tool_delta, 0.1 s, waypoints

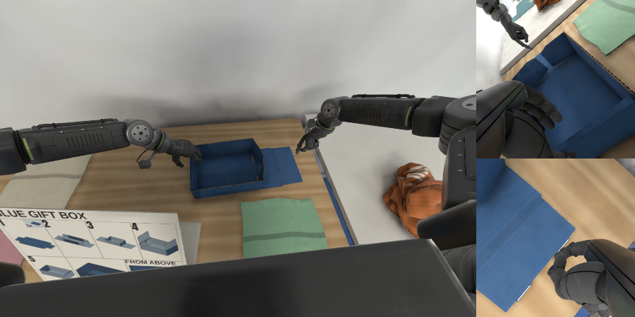R 264 576 379, -2 75 -67, -22 64 73, 0, tips 28 66 79, 24 93 102, 4 34 54, -8 32 50, -18 31 46. L -171 537 320, -1 100 -1, -98 -1 -22, 35, tips 12 -16 104, 17 -63 105, 3 -64 106, -10 -65 102, -23 -66 92. Base. Head -6 57. Camera 648, 0 84 54, 100 0 0

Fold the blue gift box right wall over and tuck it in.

R493506509500500500500t499500501i500500500m500500500r500500500l500500501 L500499518500500500501t500501500i500500500m500500500r500500500l500500500 B501500500
